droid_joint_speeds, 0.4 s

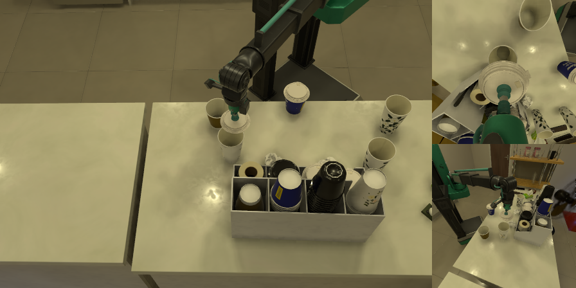R joints 75 103 201 233 0 -103 -99, 286 -860 255, 0 0 -100, -41 91 0, 0. Torso joints 649. Camera 826 -1383 1337, -40 33 -85, 69 72 -5

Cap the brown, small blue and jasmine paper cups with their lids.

[0.03, -0.09, -0.007, -0.008, 0.00, 0.09, -0.03, 1.00, 0.000]
